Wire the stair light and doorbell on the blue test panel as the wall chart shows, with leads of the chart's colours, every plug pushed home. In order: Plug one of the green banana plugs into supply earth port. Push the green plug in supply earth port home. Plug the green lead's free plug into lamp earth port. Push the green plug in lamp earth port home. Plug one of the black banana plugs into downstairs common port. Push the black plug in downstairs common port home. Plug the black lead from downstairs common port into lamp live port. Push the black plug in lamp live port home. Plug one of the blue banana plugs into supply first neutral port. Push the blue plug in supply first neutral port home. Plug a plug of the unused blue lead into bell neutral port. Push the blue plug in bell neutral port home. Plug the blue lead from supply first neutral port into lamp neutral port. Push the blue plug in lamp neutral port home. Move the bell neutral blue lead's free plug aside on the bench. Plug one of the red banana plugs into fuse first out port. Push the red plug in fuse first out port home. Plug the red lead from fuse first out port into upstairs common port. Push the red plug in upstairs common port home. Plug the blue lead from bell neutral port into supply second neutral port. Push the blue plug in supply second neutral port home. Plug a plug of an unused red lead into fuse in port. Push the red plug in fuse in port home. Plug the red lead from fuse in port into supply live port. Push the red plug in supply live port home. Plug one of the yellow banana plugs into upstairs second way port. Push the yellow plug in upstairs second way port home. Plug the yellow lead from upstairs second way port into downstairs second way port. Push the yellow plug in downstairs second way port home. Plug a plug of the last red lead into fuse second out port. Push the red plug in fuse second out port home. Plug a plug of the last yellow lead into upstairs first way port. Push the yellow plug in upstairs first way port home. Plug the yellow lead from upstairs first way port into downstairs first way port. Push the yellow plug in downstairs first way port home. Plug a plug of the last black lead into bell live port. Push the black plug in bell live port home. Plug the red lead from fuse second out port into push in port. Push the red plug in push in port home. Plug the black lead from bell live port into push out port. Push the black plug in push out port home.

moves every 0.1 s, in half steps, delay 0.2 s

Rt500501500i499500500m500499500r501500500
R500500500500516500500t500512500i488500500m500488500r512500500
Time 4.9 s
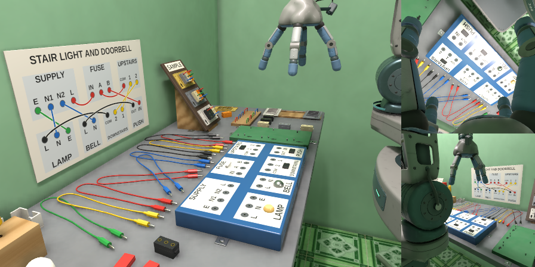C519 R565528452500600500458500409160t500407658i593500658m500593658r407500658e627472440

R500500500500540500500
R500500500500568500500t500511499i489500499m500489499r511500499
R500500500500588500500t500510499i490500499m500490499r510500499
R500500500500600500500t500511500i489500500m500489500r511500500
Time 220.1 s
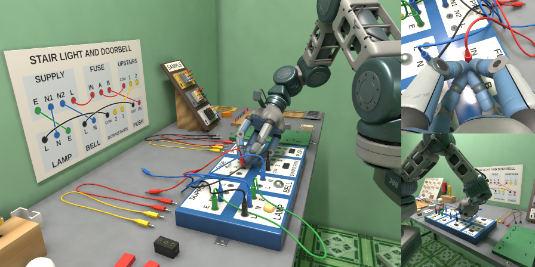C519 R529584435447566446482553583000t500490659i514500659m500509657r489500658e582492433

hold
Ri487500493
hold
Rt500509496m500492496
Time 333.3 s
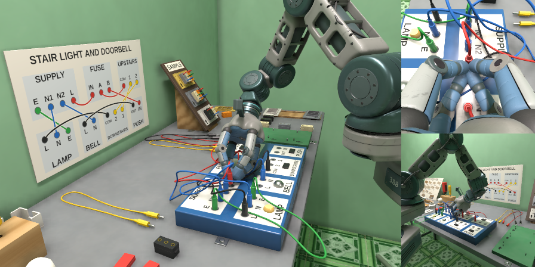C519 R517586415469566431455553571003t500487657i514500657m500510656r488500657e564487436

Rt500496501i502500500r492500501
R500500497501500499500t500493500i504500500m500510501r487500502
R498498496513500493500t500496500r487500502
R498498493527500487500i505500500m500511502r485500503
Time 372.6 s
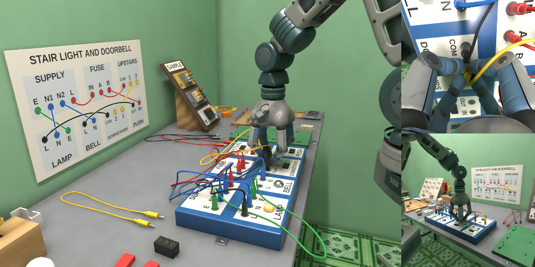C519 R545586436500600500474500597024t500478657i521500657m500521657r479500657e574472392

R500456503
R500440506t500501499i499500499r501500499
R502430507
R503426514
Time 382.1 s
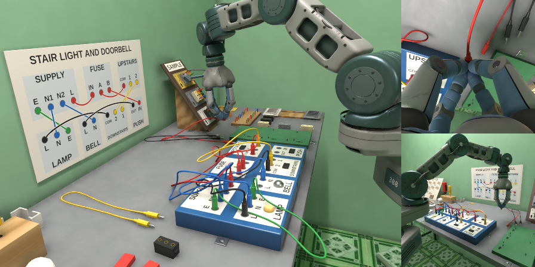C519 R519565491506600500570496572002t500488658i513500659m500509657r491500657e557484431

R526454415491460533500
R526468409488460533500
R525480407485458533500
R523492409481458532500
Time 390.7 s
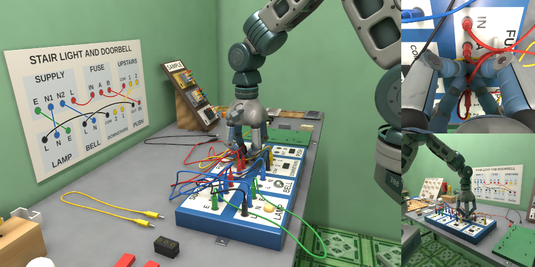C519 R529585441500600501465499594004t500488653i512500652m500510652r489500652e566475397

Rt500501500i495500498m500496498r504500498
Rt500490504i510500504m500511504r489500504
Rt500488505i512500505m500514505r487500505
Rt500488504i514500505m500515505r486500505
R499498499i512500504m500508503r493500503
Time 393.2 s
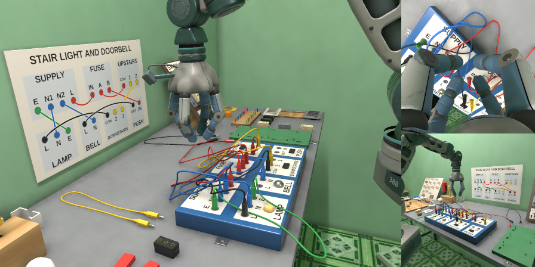C519 R492559411501600500555499583028t500476657i524500657m500524658r476500658e556477383

R444512452500560500500e461532485
R445518453500558503500t500504500i496500500m500496500r504500500e463536484
R451528456500548503500t500503499i495500498m500495498r506500498
R457542464500534500500t500503500i496500500m500496500r504500500
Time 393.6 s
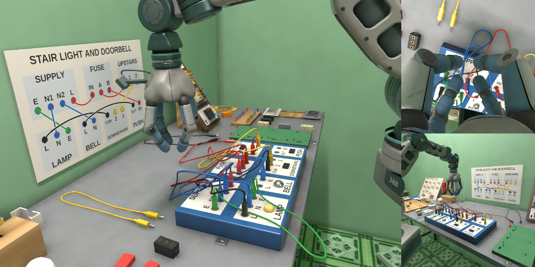C519 R480561400501600500585499552027t500477657i523500657m500523658r476500658e548483380

R470558477500518500500t500502499i496500498m500496498r504500498
R483568486t500499501i502500501m500501501r499500501
R493570493t500502499i497500499m500496499r504500498
R497566497t500499501i502500501m500502501r499500501
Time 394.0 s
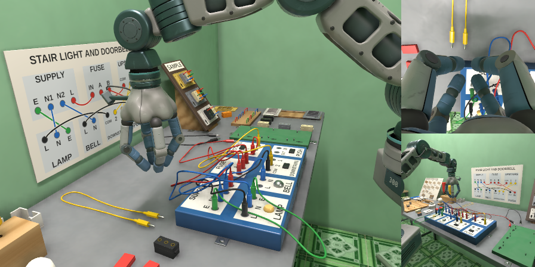C519 R474571395501600500593499538020t500480657i519500656m500519657r481500657e541490378

R499552499t500503499i497500499m500497499r504500499
R500536500t500505498i493500497m500493497r507500497
R501520501t500500501i501500501m500501501r498500501
Rt500498501
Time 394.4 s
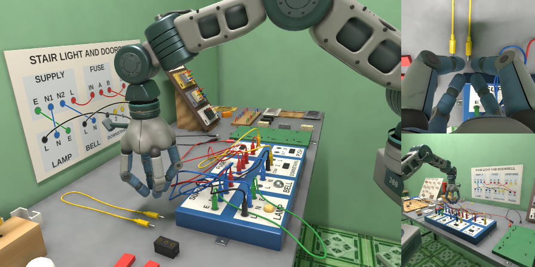C519 R473583394501600500593499538018t500481657i518500656m500518657r483500657e538494379

hold
R500498500
R500500500r499500500
R496512502497500494500
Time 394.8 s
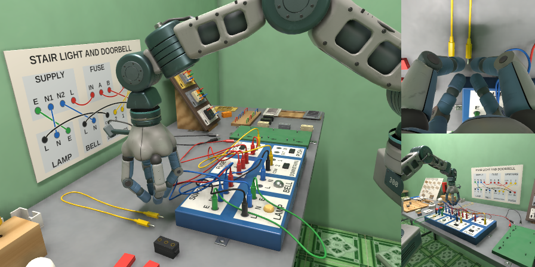C519 R473585394501600500592500538019t500480657i519500657m500519657r480500658e538494379

R492524503495500487500
R487530505490500479500
R487530505488500475500
R492530506490500476500
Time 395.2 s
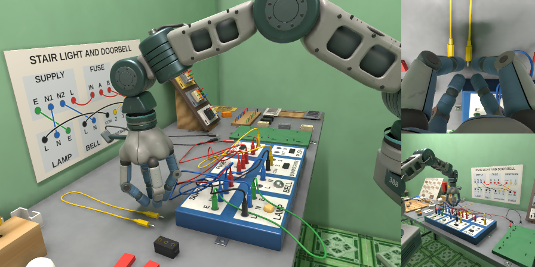C519 R472589394509600496592493538020t500480657i520500657m500519658r480500657e532501383

R494530503493500482500
R499522501
R501516501
hold
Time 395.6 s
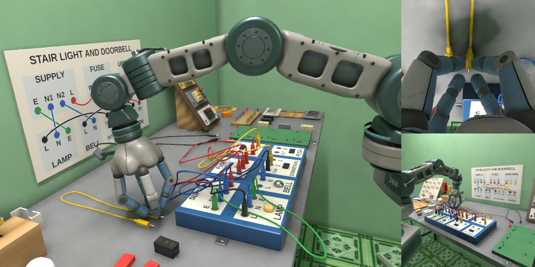C519 R470595395522597491591483539020t500480657i520500657m500519658r480500657e525512390

hold
hold
Rt500505500i495500500m500495500r505500500
hold
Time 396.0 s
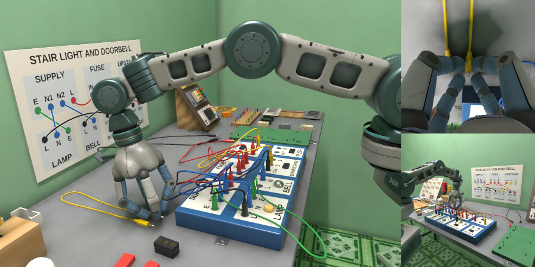C519 R471596395522597491591483539020t500480657i520500657m500519658r480500657e525512390

Rt500505500i495500500m500495500
Rt500505500i495500500m500495500r505500500
Rt500505500i495500500m500495500r505500500
Rt500505500i495500500m500495500r505500500
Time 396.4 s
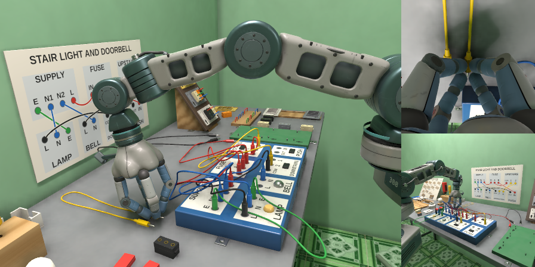C519 R471595395522597491591483539009t500486658i515500658m500514658r485500657e525512390

Rt500506500i494500500m500494500r505500500
Rt500501499i498500499m500494499r506500499
Rr507500499
Rt500508496i489500494m500491495r508500495
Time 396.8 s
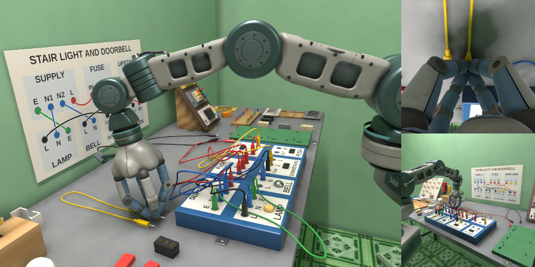C519 R471595395522597491591483539004t500488659i513500660m500511659r488500659e525512390

Rt500513494i483500491m500485491r515500491
Rt500516492i478500487m500481487r519500487
hold
Rr518500489
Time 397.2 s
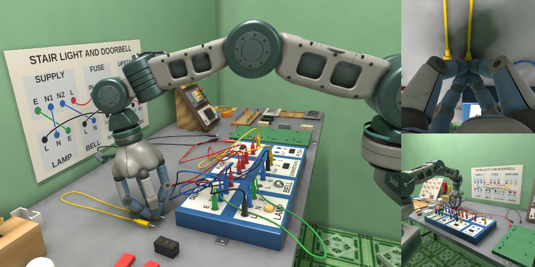C519 R471595395522597491591483539001t500488659i513500659m500508657r491500657e525512390

hold
hold
R503490500501500501500t500521488i470500481m500475483r526500483
R503474500503498506500t500522486i467500478m500472480r528500480
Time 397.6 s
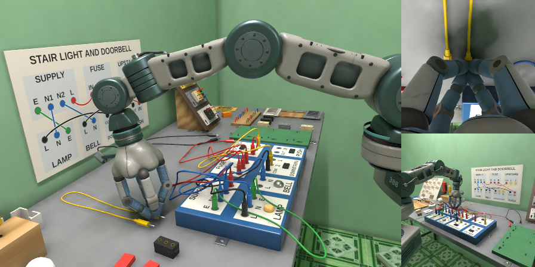C519 R471595395522597491591483539001t500488659i514500659m500508657r490500658e525512390

R504450498506498514500t500523486r529500480
R506434503507500518500
R507416507507500518500m500472480
R509406514507498518500e550438473
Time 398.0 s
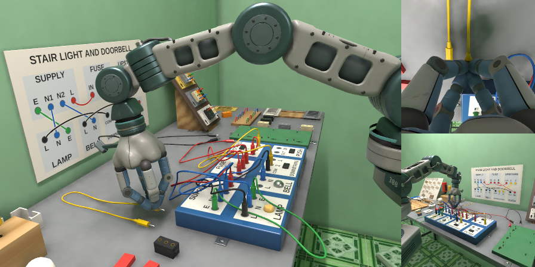C519 R471586395513599494592490539001t500488658i513500659m500508657r490500657e531502385

R512404522507498518500
R519408532509500517500
R527424550509500517500
R531440566509498517500
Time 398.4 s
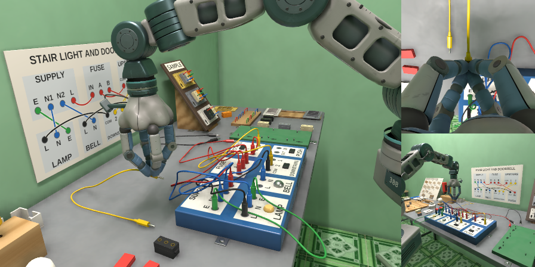C519 R474567400500600500592500539001t500488658i513500659m500508657r490500657e542489381

R538454576506498517500
R541466581506500517500
R544476584507500518500
R546482582507500518500
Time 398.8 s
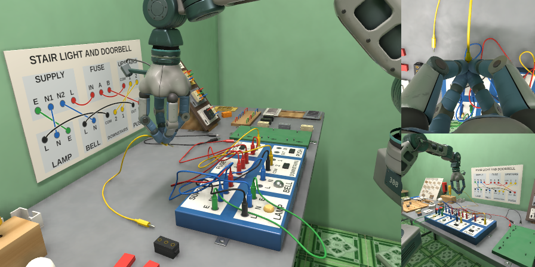C519 R482556418485599505591512540001t500488658i513500659m500508657r490500657e555480383

R549484582507498518500
R551486582507498518500
R557488579507500518500
R561490575507500518500
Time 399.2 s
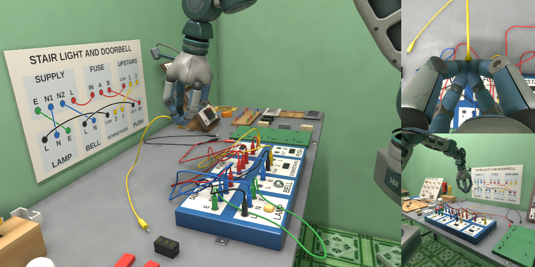C519 R492552435471595511588522542001t500488658i513500659m500508657r490500657e566474386

R567492572507500518500
R571494568507500518500
R576496565507500518500
R581498560506498517500
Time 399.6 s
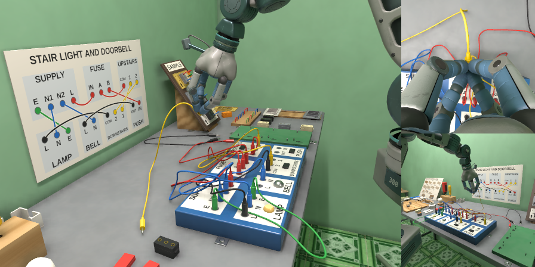C519 R506551450459590516584531544001t500488658i513500659m500508657r490500657e576471388

R585502553506498517500
R589508546506500520500e541500512
R591520532506500520500
R592532516507498518500
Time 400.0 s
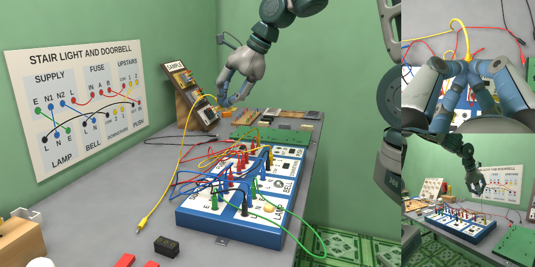C519 R524551461447582520579540546001t500488658i513500659m500508657r490500657e584469390

R579552507506500517500
R562568499505500518500e522508543
R537582496505498518500e511512569
R513586501506498517500e512524583
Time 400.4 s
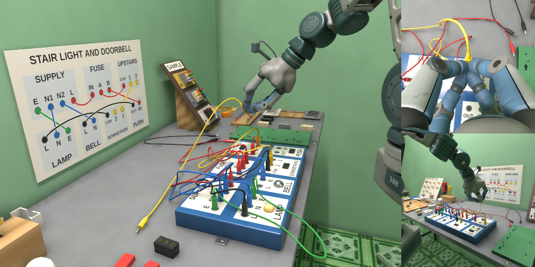C519 R538561462437575523574547548001t500488658i513500659m500508657r490500657e591470395

R501578501506500514500e516534579
R500562497506500511500e516534568
R500544500e510526548
R499528501e504516531
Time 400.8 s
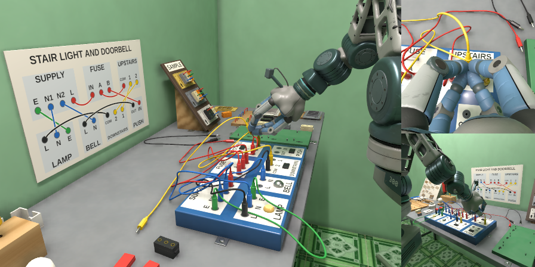C519 R540578463429566526568553551001t500488658i513500659m500508657r490500657e594476411

R499514499
hold
hold
R500500500499500501500
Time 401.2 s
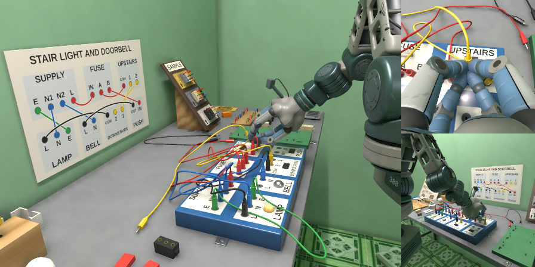C519 R540581463429566526568553551001t500488658i513500659m500508657r490500657e594478415

hold
hold
hold
R504506501t500522487i468500479m500473481r527500481
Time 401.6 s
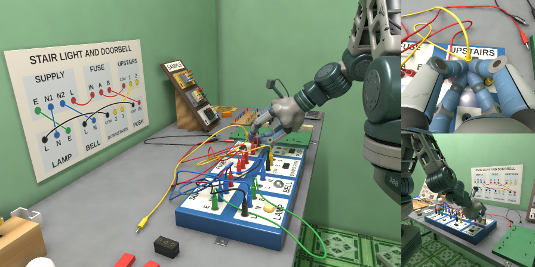C519 R540581463429565525567554551001t500488658i513500659m500508657r490500657e595478416

R507512501t500520488i471500481m500476483r525500483
R508512500t500519489i472500483m500477485r523500485
R504508498t500518490i474500484m500479486r522500486
R501506499t500517491i475500485m500480487r521500487
R500506500m500480488r520500488
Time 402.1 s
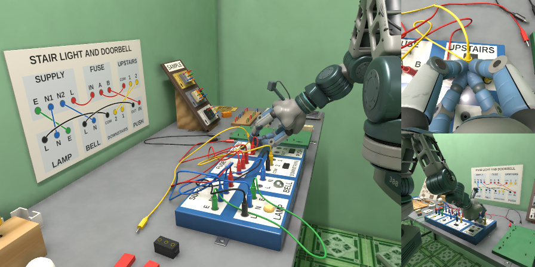C519 R541583462429565525567554551001t500488658i513500659m500508657r490500658e596480417

R501506499t500516491i476500486m500481488
R503506500r519500488
R504502498
R510498498
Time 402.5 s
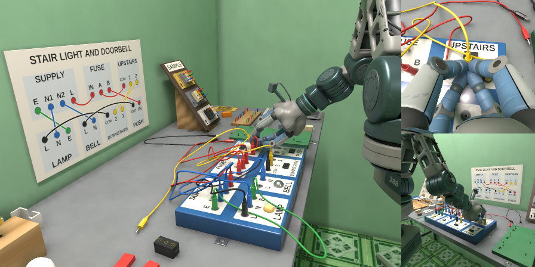C519 R541584462429565525567554551001t500488659i514500659m500508657r490500658e596480418

R513498498i477500487m500482489
R513500498t500515492
R510502498
R510500498
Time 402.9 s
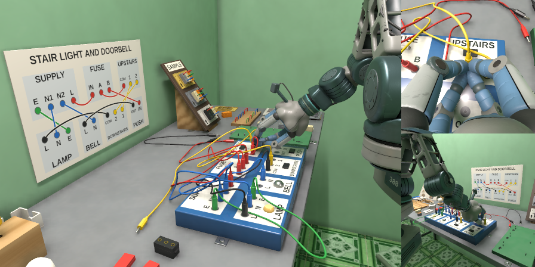C519 R543584462429565525567554551001t500488658i514500659m500508657r490500658e597480418

R507502498
hold
R500500500
hold
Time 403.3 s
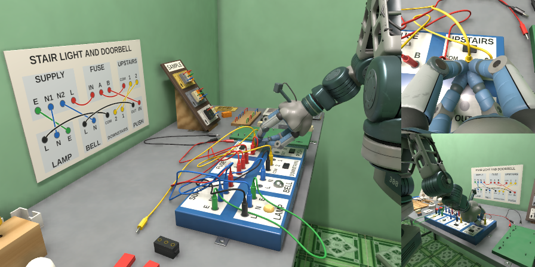C519 R545584462429565525567554551001t500488658i514500659m500508657r490500658e598480417

hold
hold
hold
hold
